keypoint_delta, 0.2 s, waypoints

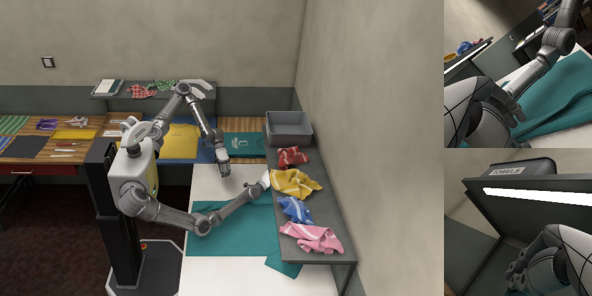R 320 1325 1494, 61 51 61, 36 -86 35, 0, tips 18 46 135, 27 54 136, 7 55 136, -11 52 132. L 5 1334 1507, 9 97 -25, -32 26 91, 30, tips 15 -27 134, 25 -74 135, 7 -74 135, -11 -74 132. Base. Camera 1485, 0 61 80, 100 0 0

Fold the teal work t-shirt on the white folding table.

R500499502499505497503497501t505535482i493480491m499489494r500500500 L500500500501500495498502503t500500500m500499500 B500500500
